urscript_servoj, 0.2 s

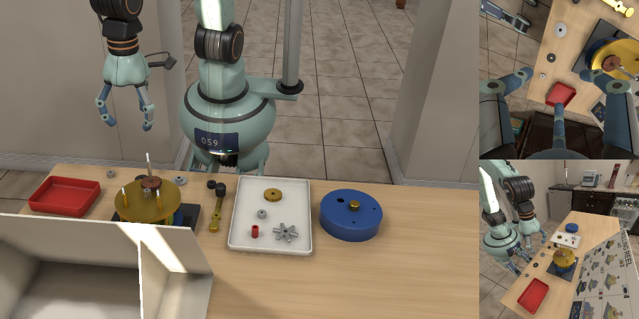R joints 10 5 99 2 65 -9, 426 -71 192, 0 -1 -100, 100 -1 0, 80, tips 0 -54 147, 39 22 147, -39 22 147. Torso joints 158. Base. Camera 1197 334 661, -80 -18 -57, -22 98 0
servoj([0.1676, 0.0811, 1.7297, 0.0268, 1.1326, -0.1642])
rq_move(112)
set_thumb([0.000, -0.054, 0.147])
set_index([0.039, 0.022, 0.147])
set_middle([-0.039, 0.022, 0.147])
set_torso([0.158])
set_base([0.000, 0.000, 0.0000])

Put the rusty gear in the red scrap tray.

servoj([0.1285, 0.1074, 1.6068, 0.0178, 1.2293, -0.1459])
rq_move(143)
set_thumb([0.000, -0.045, 0.147])
set_index([0.032, 0.018, 0.147])
set_middle([-0.032, 0.018, 0.147])
